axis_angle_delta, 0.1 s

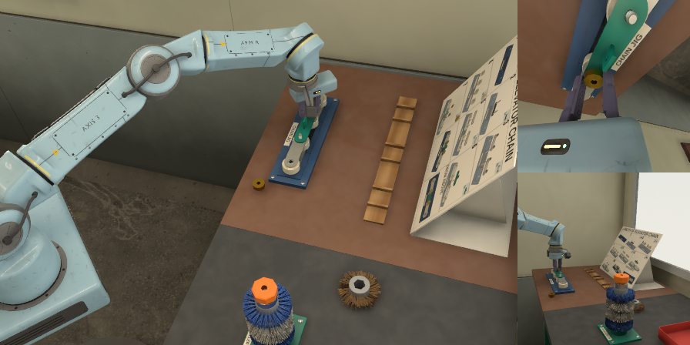R 765 73 66, 0 0 -100, -99 15 0, 26. Base. Camera 245 -832 1056, 26 61 -75, 87 -49 -10

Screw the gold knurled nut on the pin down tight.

position: 0.2 0.4 -0.1; rotation: 0.00 0.00 -1.00 17.0; gripper: 0.0
base: 0.0 0.0 0.0
